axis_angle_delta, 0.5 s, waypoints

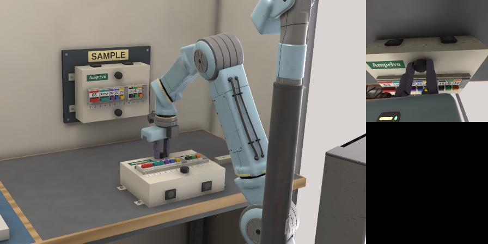R 501 -104 84, 0 0 -100, -11 -99 0, 25. Base. Camera -511 980 621, 63 -72 -28, -75 -66 4

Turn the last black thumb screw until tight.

position: 1.0 0.1 0.0; rotation: 0.00 0.00 1.00 42.8; gripper: 2.9
base: 0.0 0.0 0.0
